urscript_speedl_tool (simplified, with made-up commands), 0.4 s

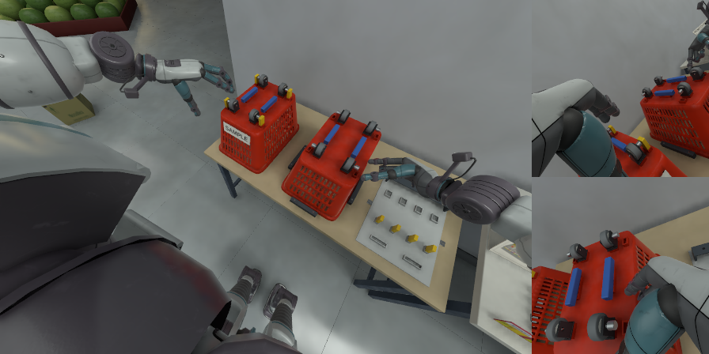R 351 506 315, -80 50 34, 57 43 70, 85, tips 21 -13 152, 22 129 153, 8 54 93. L -179 392 517, 40 91 14, -85 42 -32, 119, tips 21 14 152, 30 -130 154, 6 -130 154. Base. Camera 809, 0 87 49, 100 0 0

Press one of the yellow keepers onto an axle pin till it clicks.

right: speedl(in_tool([-0.041, 0.012, -0.067, -0.05, -0.12, -0.03]), a=5)
right: rq_move(120)
right: set_thumb([0.000, 0.045, 0.004])
right: set_index([0.000, -0.029, 0.004])
right: set_middle([0.000, 0.000, 0.000])
left: speedl(in_tool([0.000, 0.000, 0.000, 0.00, 0.00, 0.00]), a=5)
left: rq_move(0)
left: set_thumb([0.000, 0.000, 0.000])
left: set_index([0.000, 0.000, 0.000])
left: set_middle([0.000, 0.000, 0.000])
set_base([0.000, 0.000, 0.000])
